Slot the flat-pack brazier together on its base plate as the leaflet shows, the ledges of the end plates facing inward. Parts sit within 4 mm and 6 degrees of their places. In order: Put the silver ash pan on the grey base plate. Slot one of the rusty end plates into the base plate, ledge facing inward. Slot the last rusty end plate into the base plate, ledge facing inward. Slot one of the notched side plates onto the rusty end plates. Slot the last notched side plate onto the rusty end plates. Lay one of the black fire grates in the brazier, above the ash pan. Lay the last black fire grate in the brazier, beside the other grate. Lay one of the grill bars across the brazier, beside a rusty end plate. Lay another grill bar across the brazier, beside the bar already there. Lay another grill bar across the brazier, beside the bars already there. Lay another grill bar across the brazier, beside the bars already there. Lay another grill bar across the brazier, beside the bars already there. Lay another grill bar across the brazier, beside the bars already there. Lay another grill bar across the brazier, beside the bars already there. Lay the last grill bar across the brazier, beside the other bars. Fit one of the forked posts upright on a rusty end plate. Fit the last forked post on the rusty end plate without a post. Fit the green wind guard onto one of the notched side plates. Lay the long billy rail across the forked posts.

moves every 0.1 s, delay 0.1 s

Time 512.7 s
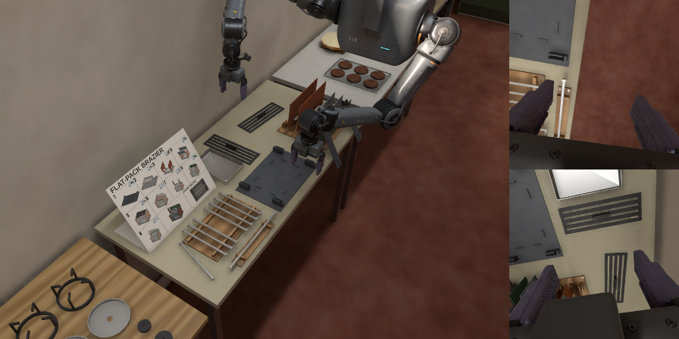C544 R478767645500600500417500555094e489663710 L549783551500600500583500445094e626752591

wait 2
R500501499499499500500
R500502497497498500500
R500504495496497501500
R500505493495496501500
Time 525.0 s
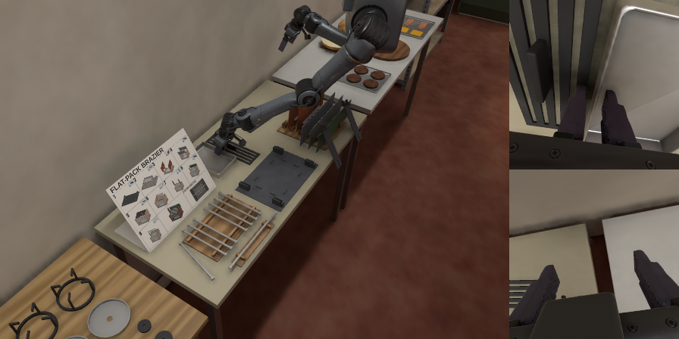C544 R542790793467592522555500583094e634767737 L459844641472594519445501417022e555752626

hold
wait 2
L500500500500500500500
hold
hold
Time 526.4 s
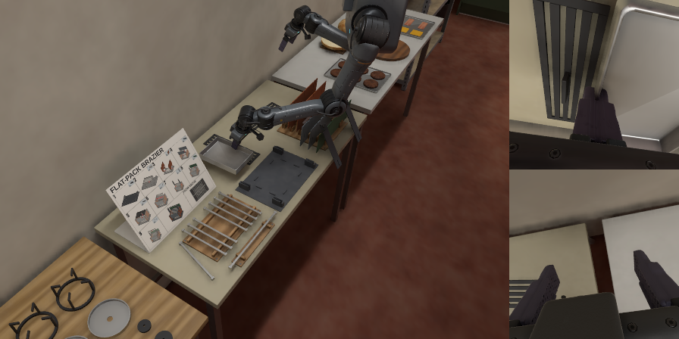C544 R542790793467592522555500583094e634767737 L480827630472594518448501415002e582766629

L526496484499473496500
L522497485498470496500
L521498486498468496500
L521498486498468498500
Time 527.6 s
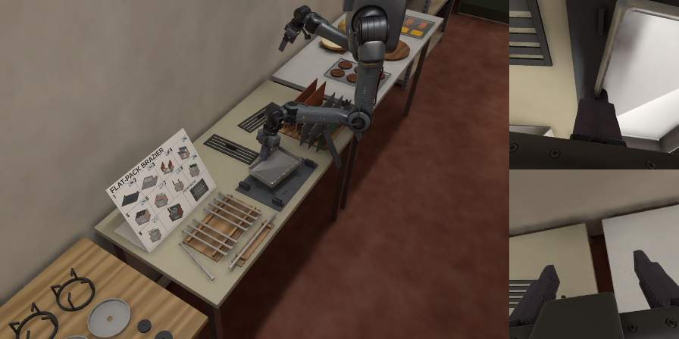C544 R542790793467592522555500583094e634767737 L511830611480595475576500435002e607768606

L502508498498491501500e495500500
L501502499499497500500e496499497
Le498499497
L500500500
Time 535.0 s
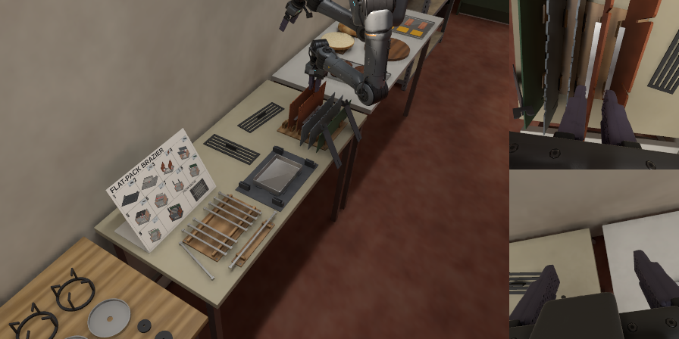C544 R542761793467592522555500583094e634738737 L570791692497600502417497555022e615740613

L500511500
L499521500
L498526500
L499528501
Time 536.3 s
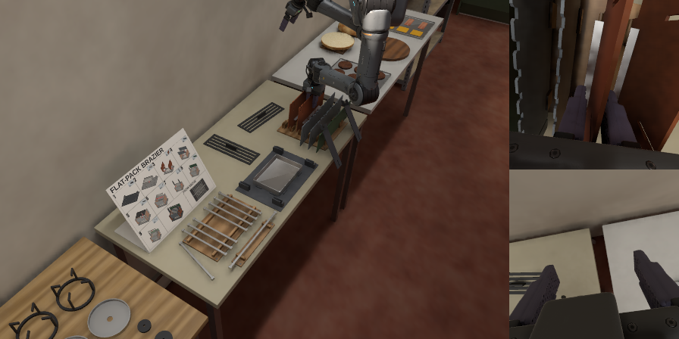C544 R542761793467592522555500583094e634738737 L570814693497600502417497555022e606740611

hold
hold
hold
hold
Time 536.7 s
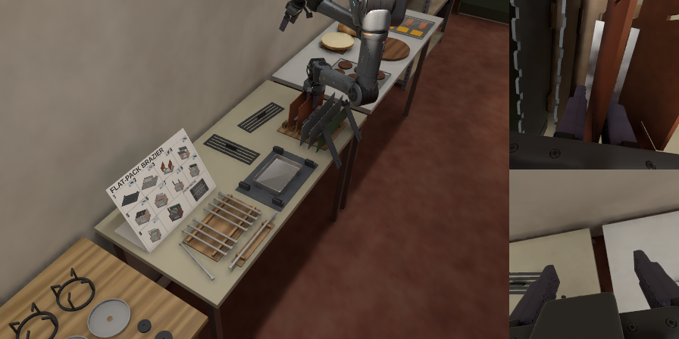C544 R542761793467592522555500583094e634738737 L570814693497600502417496555022e605740610

hold
hold
hold
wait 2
L500487500
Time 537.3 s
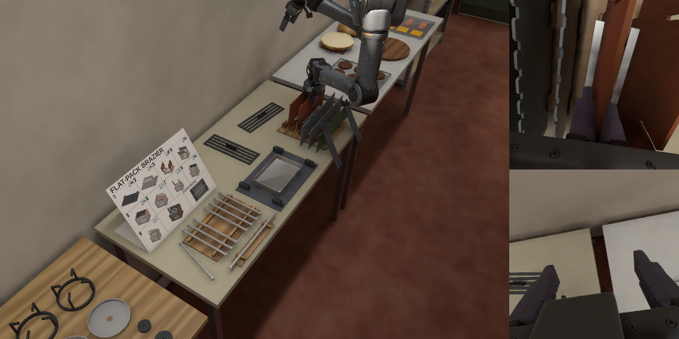C544 R542761793467592522555500583094e634738737 L570814693497600502417496555007e606740611

L500472500
L499457499
L497446496
L493444488
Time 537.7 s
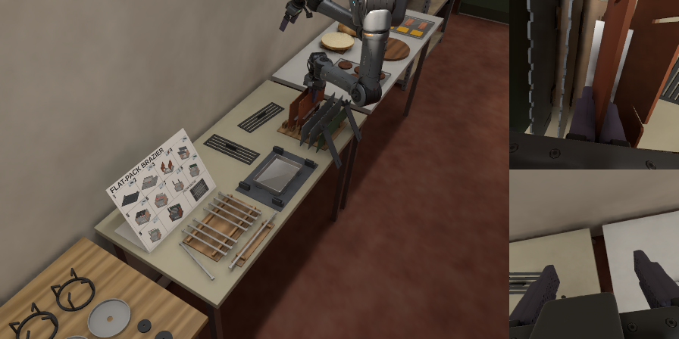C544 R542761793467592522555500583094e634738737 L570804692497600501417496555007e609740610

L489450480
L485459471
L481466464
L478475458500499500500
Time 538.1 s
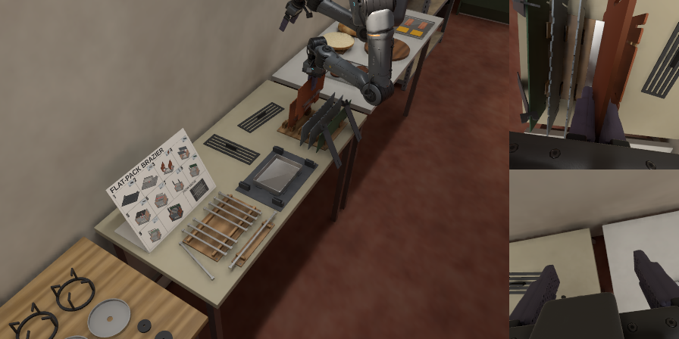C544 R542761793467592522555500583094e634738737 L565783683497600502417496555007e622739612

L476482455
L475488454
L475493453
L475497452
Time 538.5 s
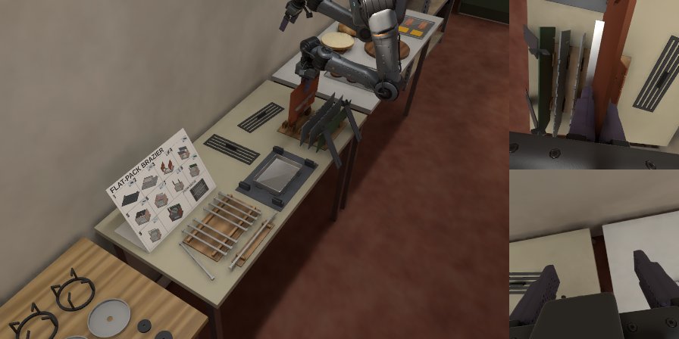C544 R542761793467592522555500583094e634738737 L555776664497600502417497555007e632737617

L475499452500499500500
L475501452500497500500
L474504453500492500500
L474505453500482500500
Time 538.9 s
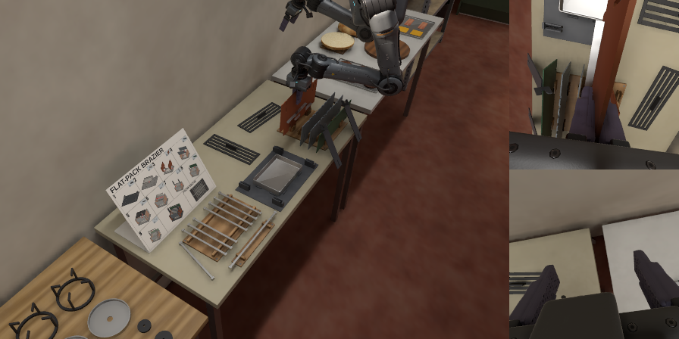C544 R542761793467592522555500583094e634738737 L545777643498600502416497554007e633737626

L474506453500473500500
L475507452500470500500
L475507452500469499500
L475507453500469499500
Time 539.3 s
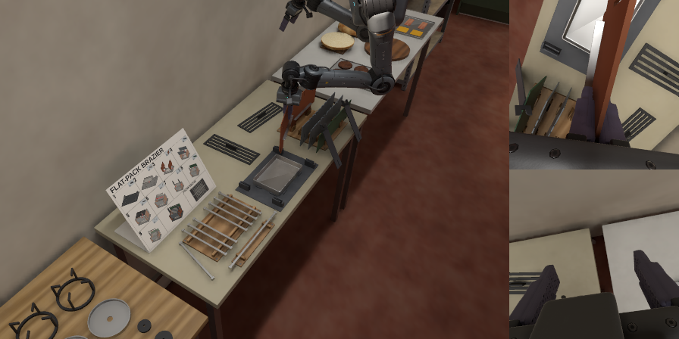C544 R542761793467592522555500583094e634738737 L534781622498600502402498520007e624739629

L474508453499469500500
L474509452499469500500
L474509452500469500500
L474510453500469500500
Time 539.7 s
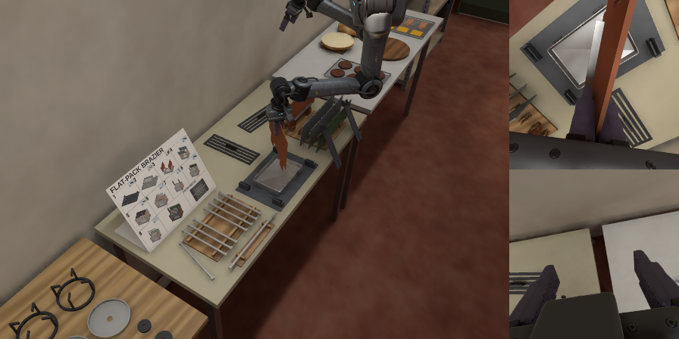C544 R542761793467592522555500583094e634738737 L523787602499600501404499473007e611741625

L475512454499469499500
L476515454499469499500
L477517457499471500500
L482519467499479500500
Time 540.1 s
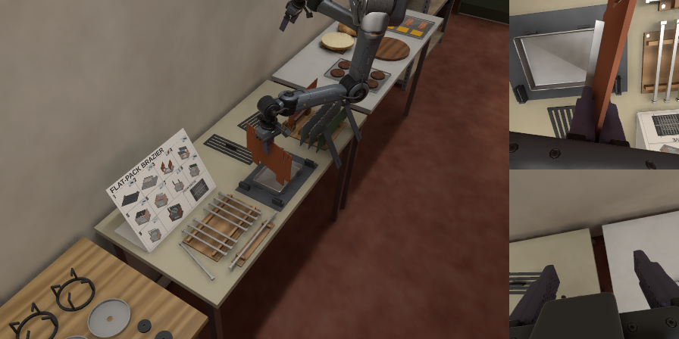C544 R542761793467592522555500583094e634738737 L513795582500600501427501431007e596740617

L488518479499487500500
L494509490500493501500
L497499496500498501500
hold
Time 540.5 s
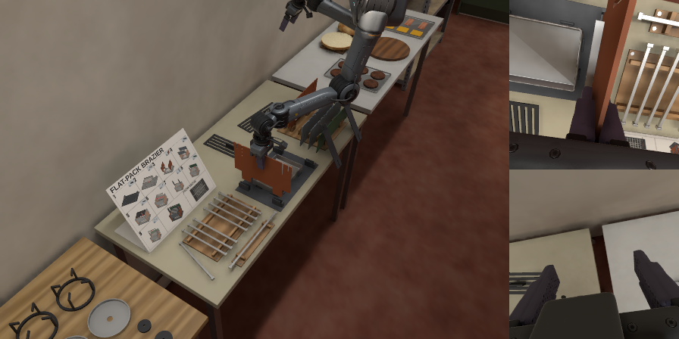C544 R542761793467592522555500583094e634738737 L508803572500600500445500417007e587738614

hold
hold
hold
L498496498
hold
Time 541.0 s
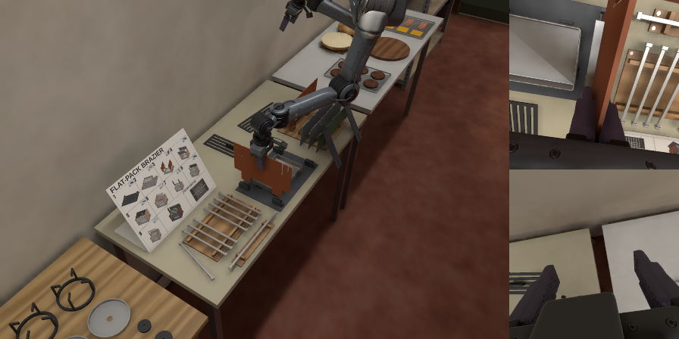C544 R542761793467592522555500583094e634738737 L508803572500600500445500417007e587738614

L498496498
hold
hold
hold
L499500499
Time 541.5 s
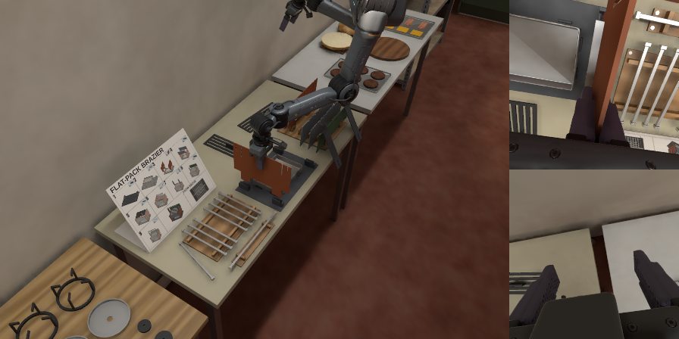C544 R542761793467592522555500583094e634738737 L507803572500600500445500417007e587738614

L500505500
L500507500
L500507500
L499506499
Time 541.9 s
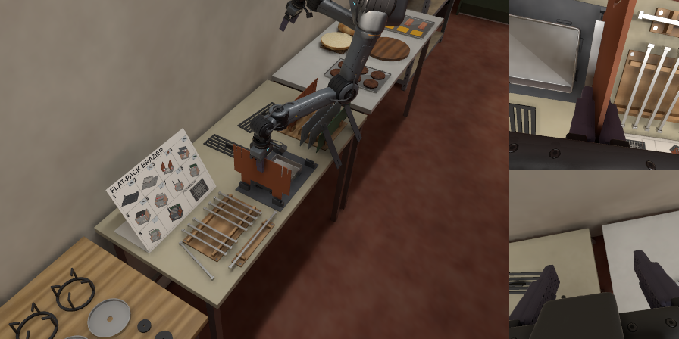C544 R542761794467592522555500583094e634738737 L508807572500600500445500417007e586738614

L499508499
L499511500
L500514500499500500500
L501511502497500501500
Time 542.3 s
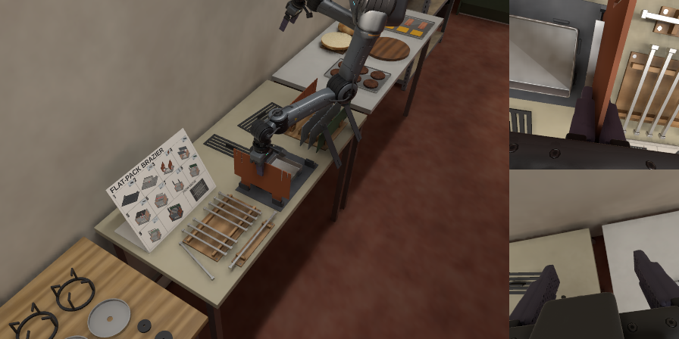C544 R542761793467592522555500583094e634738737 L508812572500600500445500417007e585738614

L502504504496500502500
L501499502497500502500e505501505
Le499500504
hold
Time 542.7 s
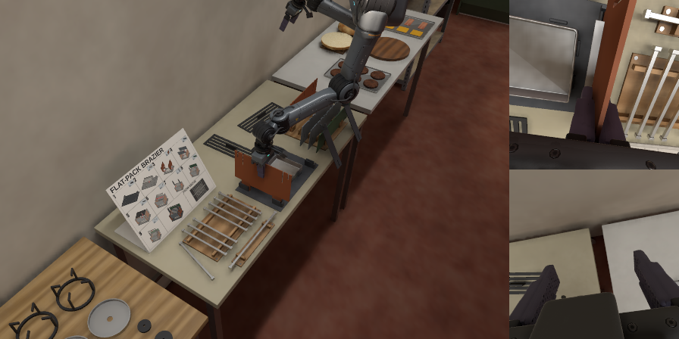C544 R542761793467592522555500583094e634738737 L508815573498600495445495417007e587738615

hold
L499500499500500500513
hold
L500500500
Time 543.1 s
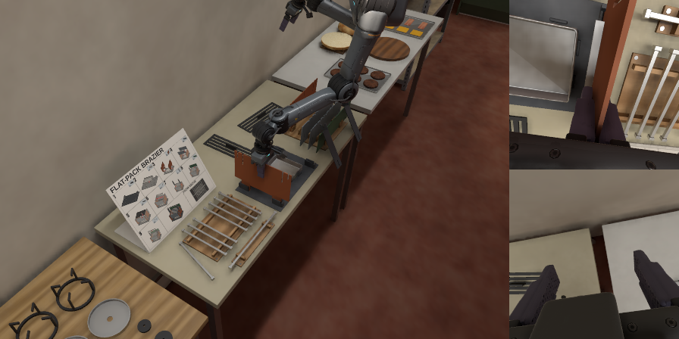C544 R542761793467592522555500583094e634738737 L508815573498600496445496417007e587738616

hold
hold
hold
hold
hold
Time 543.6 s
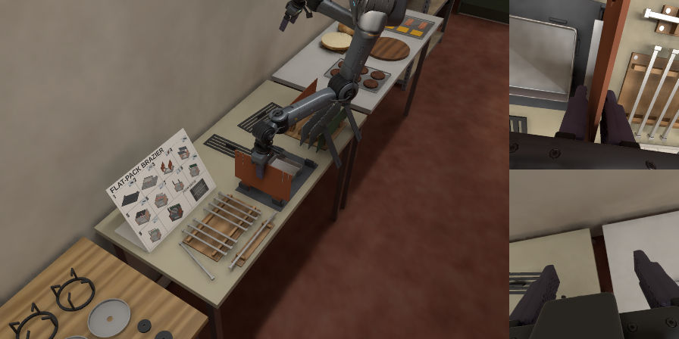C544 R542762793467592522555500583094e634738737 L508815573498600496445495417020e587738616

hold
L501501501
hold
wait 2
L501487500
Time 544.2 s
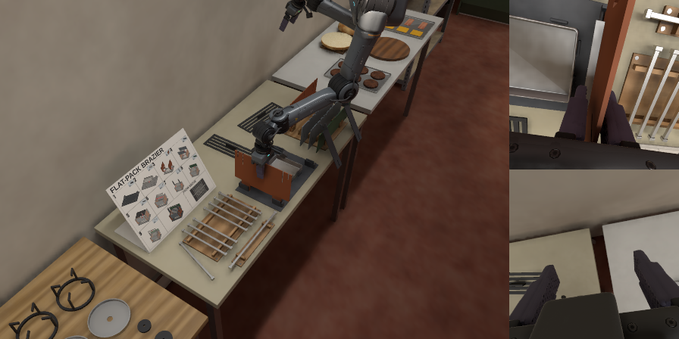C544 R542761793467592522555500583094e634738737 L508816573498600496445495417020e587738616

L501473501
L501462501
L503456505500499500500
L509464521500495500500
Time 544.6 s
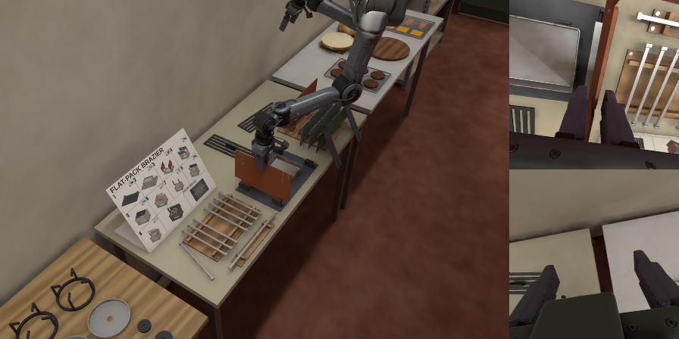C544 R542761793467592522555500583094e634738737 L509802574497600495445495417020e590739615

L516479538501490500500
L520490548502486500500
L520493549501483500500
L520495549501481500500
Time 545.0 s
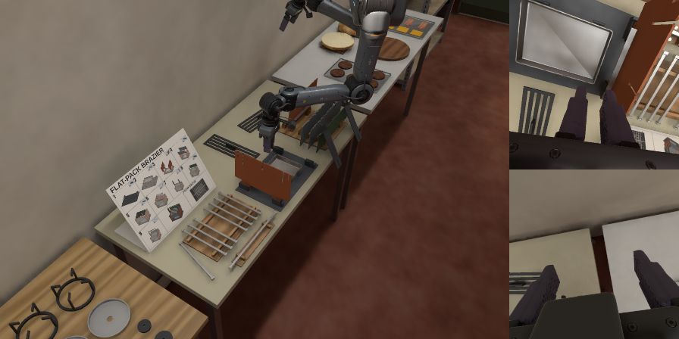C544 R542761793467592522555500583094e634738737 L516793590497600496460495408020e602741616

L520497548502481501500
L520498549502481501500
L520497549502481500500
L519497548502482500500
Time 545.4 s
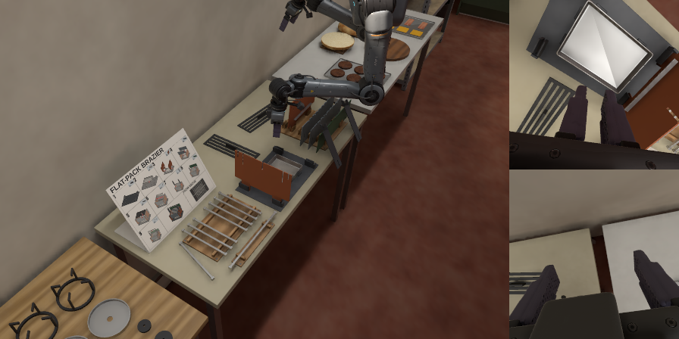C544 R542761793467592522555500583094e634738737 L525791612497600497489497401020e613740614

L519498548501482500500
L519499548501481500500
L519498548502481501500
L519498549502481501500
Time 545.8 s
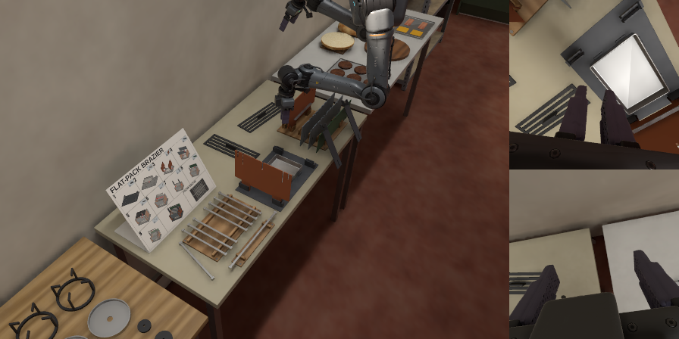C544 R542761793467592522555500583094e634738737 L534791634497600498518498402020e616739606

L519499548502481500500e482499488
L519499548502481500500e478500493
L519499548502481500500e478501499
L519499549502482500500e477501505
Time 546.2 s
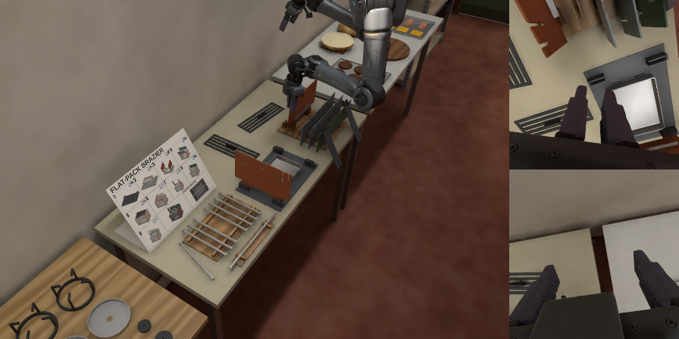C544 R542761793467592522555500583094e634738737 L543790656497600499545501411020e609738601

L519499549501482500500e476502511
L519499549502481499500e476502517
L519499549502481499500e478503523
L519500549502482500500e482502528
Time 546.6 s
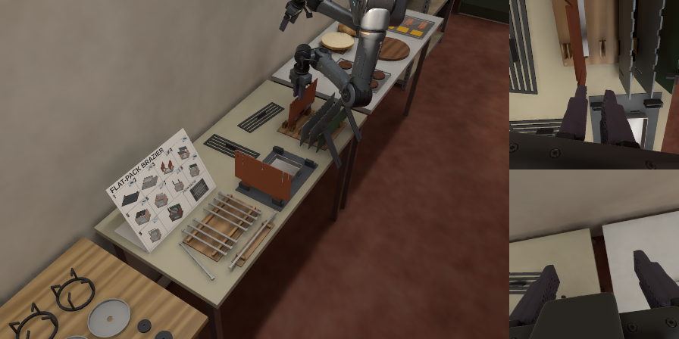C544 R542762793467592522555500583094e634738737 L552790677497600501569502428020e598739605

L519501547502483500500e486502531
L515503540501488500500e494502529
L511505529500494500500e500502524
L506503515e502501514
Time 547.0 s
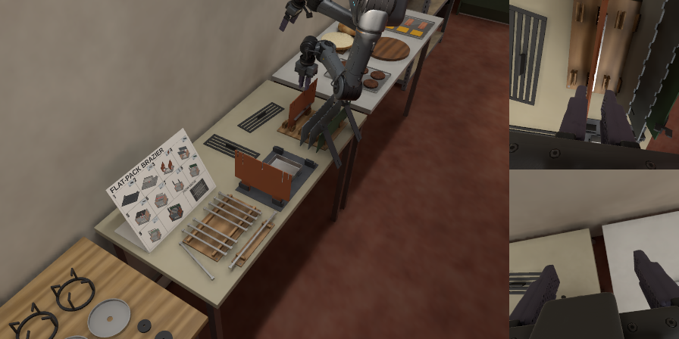C544 R542761793467592522555500583094e634738737 L560791696497600501583503444020e592740618

L502501504501499500500e502500504
hold
L500500500
hold
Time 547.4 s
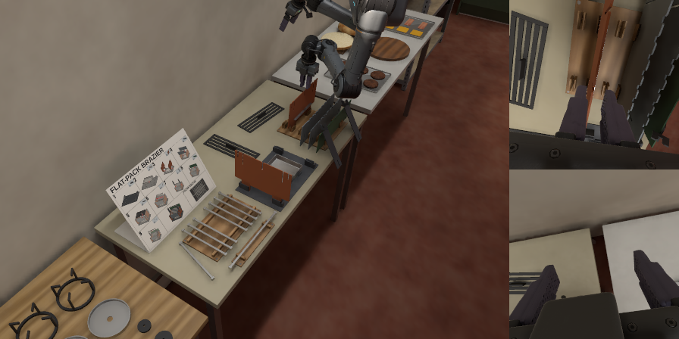C544 R542761793467592522555500583094e634738737 L561792699497600502584504445020e592740621

hold
L499500499
hold
hold
hold
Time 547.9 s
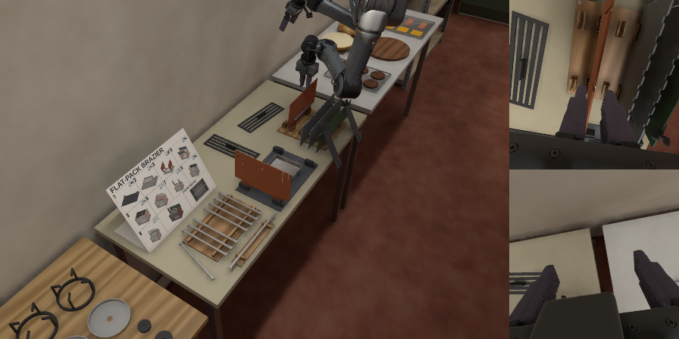C544 R542761793467592522555500583094e634738737 L560792699497600502584504445020e592740621

L499511501
L499522501500500499500
L501526502
L500527501
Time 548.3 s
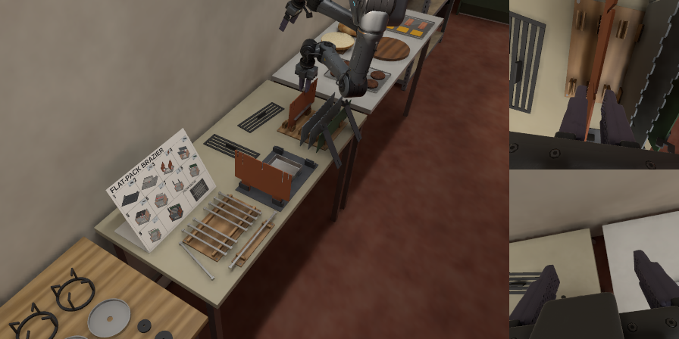C544 R542761793467592522555500583094e634738737 L560798699498600502584503445020e598740624

L500529500
L500528500
L500524501
L499518501
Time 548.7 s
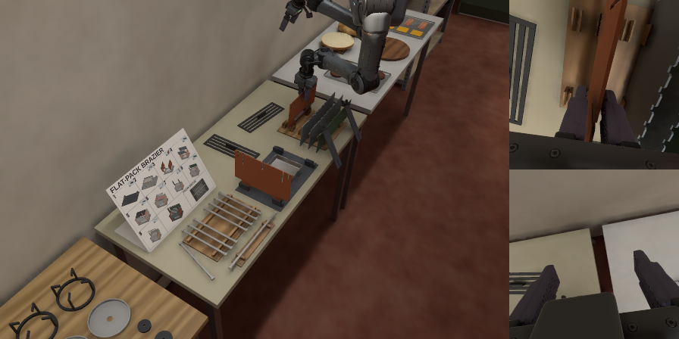C544 R542761793467592522555500583094e634738737 L560810699498600502584502445020e611740632

L500510500
hold
hold
hold
L500500500500500500480
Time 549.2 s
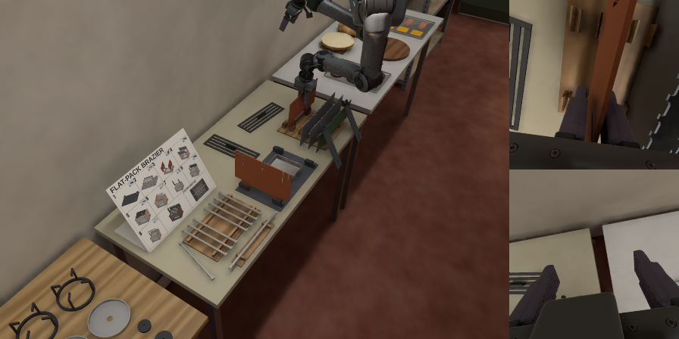C544 R542761793467592522555500583094e634738737 L560814699498600502584503445020e615740635

hold
hold
hold
hold
hold
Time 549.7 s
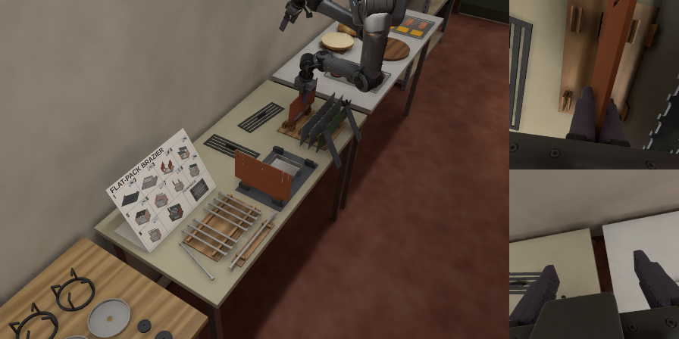C544 R542761793467592522555500583094e634738737 L560814699498600502583503445007e615740635

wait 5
L501500500
hold
hold
L501486500
L500472498
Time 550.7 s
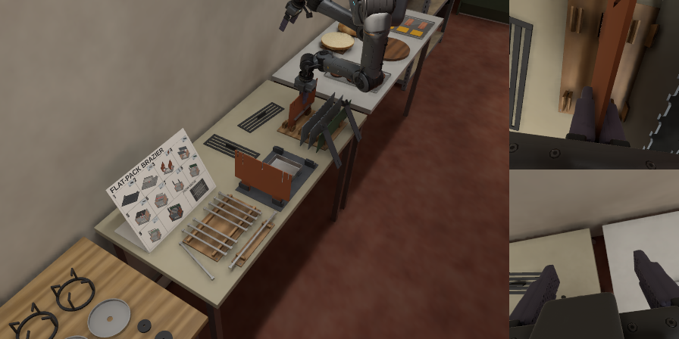C544 R542761793467592522555500583094e634738737 L560814699497600502583504445007e615739635

L491461490
L481459481499500499500
L471463473
L467469468500503501500
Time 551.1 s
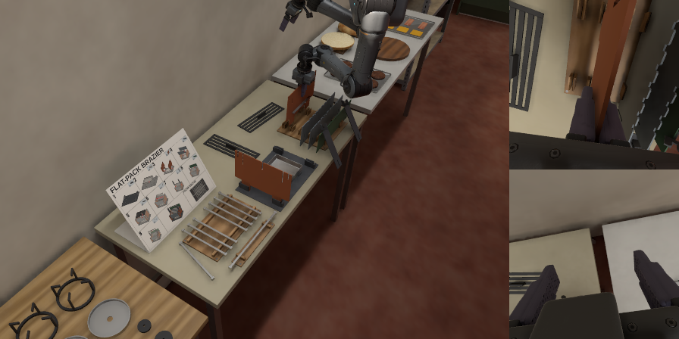C544 R542761793467592522555500583094e634738737 L555799693498600502583503445007e603741625

L465469465502510503500
L465469464504519506500
L471472462504524509500
L478473460504526511500
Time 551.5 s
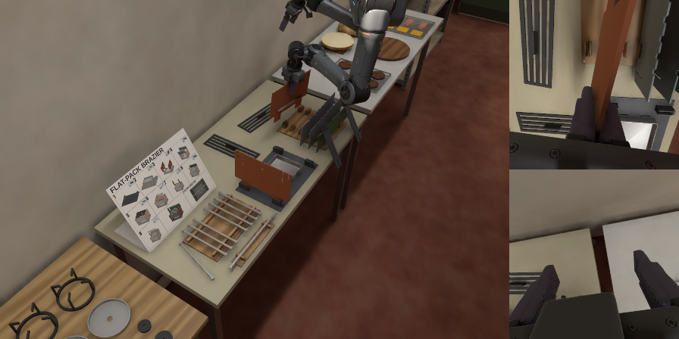C544 R542761793467592522555500583094e634738737 L541786677493600507569510429007e598740612

L486473456503527512500
L494473454501527511500
L504474452498527508500
L510477452496527506500
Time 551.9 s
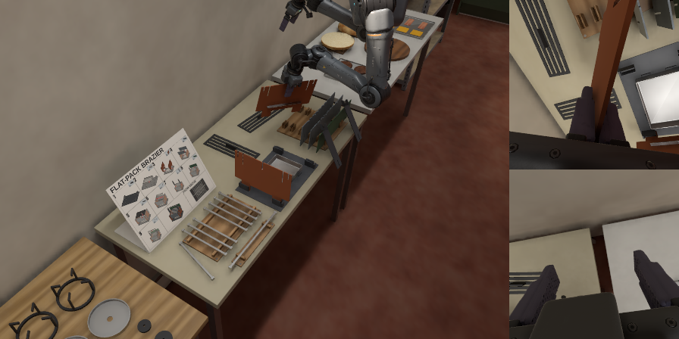C544 R542761793467592522555500583094e634738737 L536775658482597515531520407007e616739607

L515490452493527503500
L517506455492527501500
L515525463491527497500
L511541474490527494500
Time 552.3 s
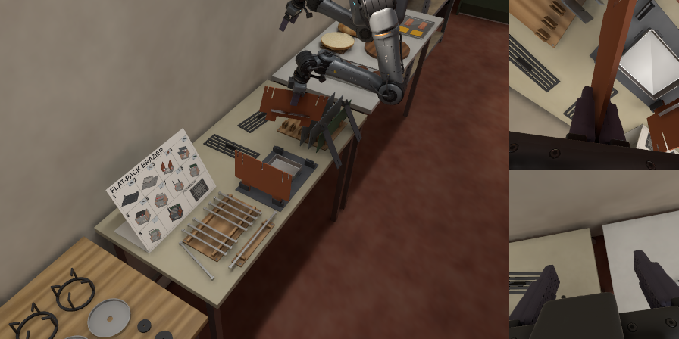C544 R542762793467592522555500583094e634738737 L543775637485598512488510401007e632736608

L507548483490528493500
L505548490491526493500
L503540495494518495500
L501528498498510497500
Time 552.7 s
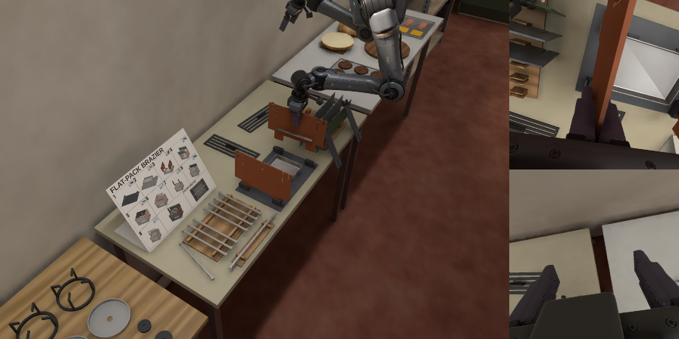C544 R542761793467592522555500583094e634738737 L546797630499600501450500413007e633736613

L500513500500504499500
hold
hold
hold
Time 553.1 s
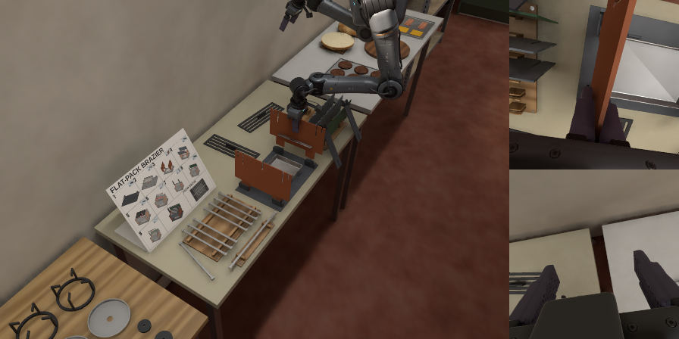C544 R542761793467592522555500583094e634738737 L546803630500600500445500417007e633737618

hold
hold
L499497500
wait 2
L499496499
hold
L499499499
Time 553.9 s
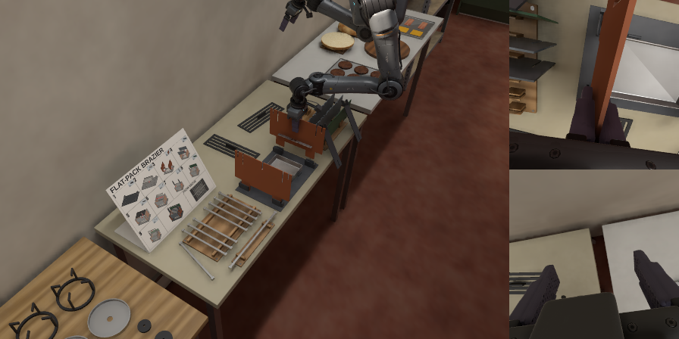C544 R542761793467592522555500583094e634738737 L546803630500600500445500416007e633737617

L499503500
L499506500
L499507499
L499507499
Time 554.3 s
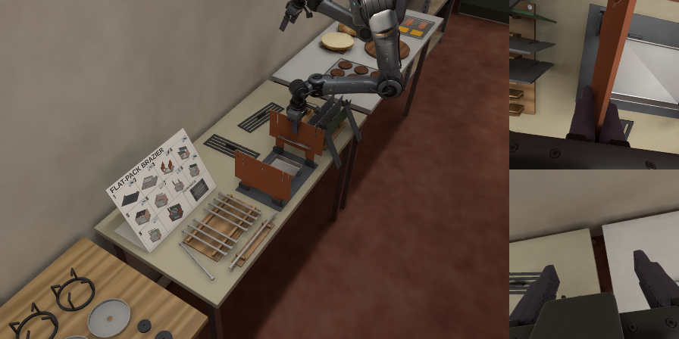C544 R542761793467592522555500583094e634738737 L546806630500600500445500416007e633737619

L500507500
L500509500
L500513500
L500512501498500501500
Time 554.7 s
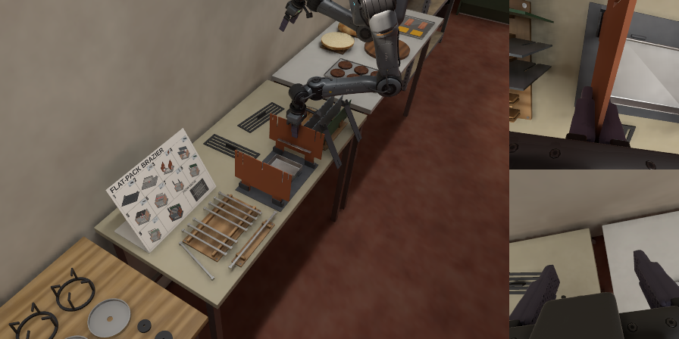C544 R542761793467592522555500583094e634738737 L546811630500600500445500417007e632737623

L501506503496500503500
L502501502496501503500
L501499500
hold
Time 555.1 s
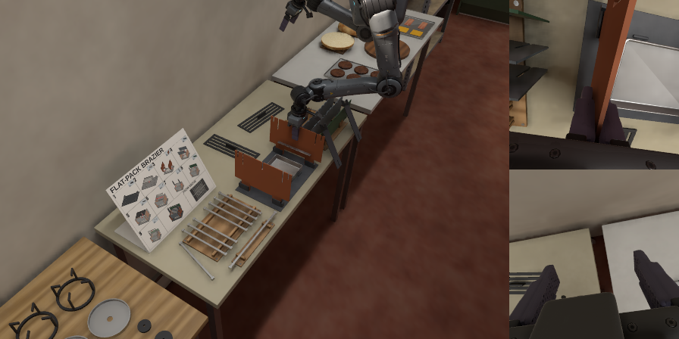C544 R542761793467592522555500583094e634738737 L547815631497600496445495417007e633737622

hold
L499500499500500500513
hold
hold
hold
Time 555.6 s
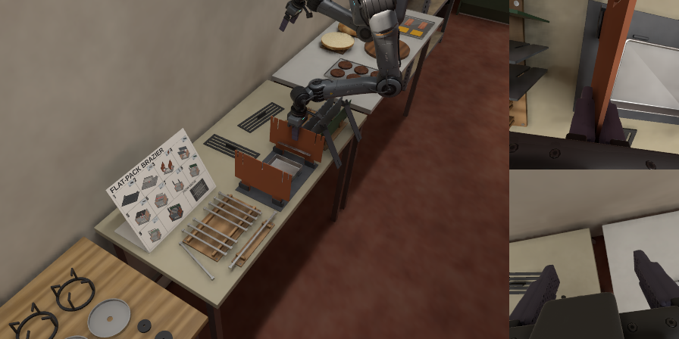C544 R542761793467592522555500583094e634738737 L547815631498600497445496417007e633737623

hold
hold
hold
hold
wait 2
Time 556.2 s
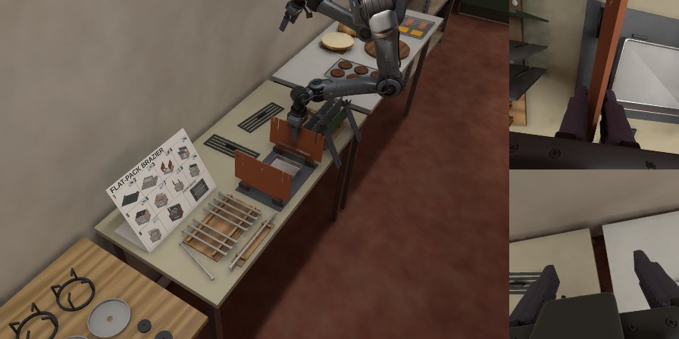C544 R542761793467592522555500583094e634738737 L547815631497600496445495417020e633737622

L501500500
hold
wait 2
L500489501
L500477501
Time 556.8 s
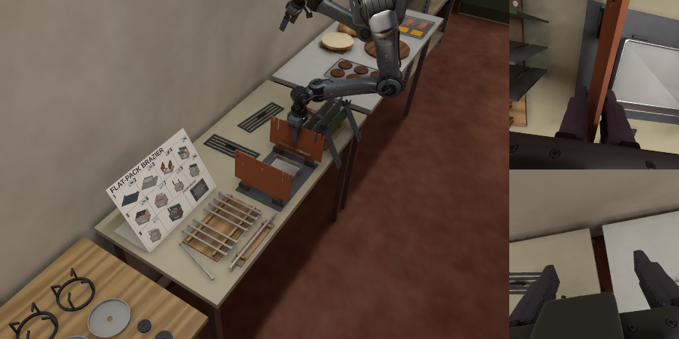C544 R542761793467592522555500583094e634738737 L547815631497600496445495417020e633737622

L501465501
L501459502499502500500
L501465502497513501500
L501476504495525501500
